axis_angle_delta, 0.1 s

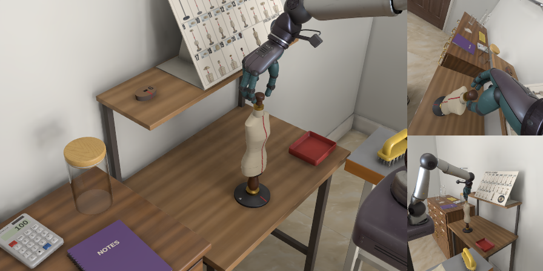R 503 42 360, 1 0 -100, 29 96 0, 35, tips 16 22 124, 24 72 126, 6 72 125, -10 41 66, -21 39 59. Base. Camera -146 976 1070, 54 -59 -60, -74 -67 0

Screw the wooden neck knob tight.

position: 0.0 -0.1 -0.1; rotation: -0.01 0.01 1.00 31.5; gripper: 3.5; thumb: 0.0 -0.1 0.0; index: 0.0 0.0 0.0; middle: 0.0 0.1 0.0; ring: 0.0 0.0 -0.1; little: 0.0 0.0 0.0
base: 0.0 0.0 0.0
